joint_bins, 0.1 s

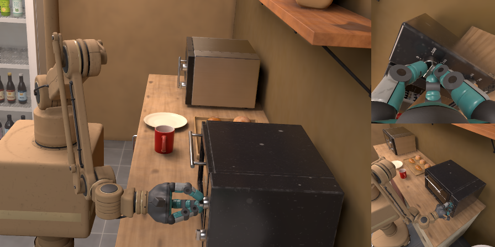R joints 63 58 157 90 63 87, 490 -482 1086, 100 0 1, 1 -5 -100, 9, tips 0 -21 121, 10 6 120, -10 6 120. Torso joints 208. Camera 409 -1514 1723, 4 93 -37, 100 -2 6

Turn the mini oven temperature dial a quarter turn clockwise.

128 128 128 128 128 129 0 128 128 128 128 128 128 128 128 128 128
